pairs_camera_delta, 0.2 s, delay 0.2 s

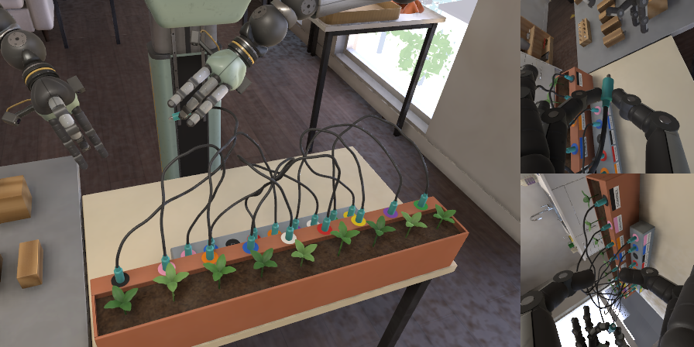R -328 -53 761, 57 80 -18, -13 31 94, 24, tips 0 -22 129, 23 101 131, 0 20 131, -23 102 129. L -145 -119 803, -69 73 -2, -14 -11 99, 7, tips 0 13 144, 23 -82 144, 0 -12 146, -23 -78 145. Base. Camera 711, 7 -76 -64

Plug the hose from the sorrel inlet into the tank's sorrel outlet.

R: position x=+3 y=+4 z=-6 rotation rx=+15.5 ry=+7.9 rz=+4.7 grip=-1 thumb thumb_x=+0 thumb_y=+0 thumb_z=+0 index index_x=+0 index_y=+2 index_z=-2 middle middle_x=+0 middle_y=+0 middle_z=+0 ring ring_x=+0 ring_y=+0 ring_z=+0 | L: position x=+7 y=-1 z=-6 rotation rx=-5.0 ry=+16.4 rz=-4.0 grip=-7 thumb thumb_x=+0 thumb_y=-27 thumb_z=-16 index index_x=+0 index_y=+0 index_z=+0 middle middle_x=+0 middle_y=+40 middle_z=-27 ring ring_x=+0 ring_y=-1 ring_z=-1 | base forward=+0 left=+0 turn_left=+0.0
